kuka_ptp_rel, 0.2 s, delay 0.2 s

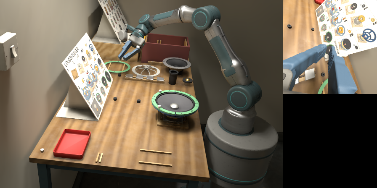R joints 17 37 77 54 76 53, 693 4 153, 22 75 -62, 97 -8 23, 11. Torso joints 15. Base. Camera -15 1319 762, 35 -80 -49, -90 -44 8

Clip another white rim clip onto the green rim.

PTP_REL {A1 -0.43, A2 -3.08, A3 4.76, A4 -2.53, A5 3.89, A6 -6.05}
GRIP(8.5)
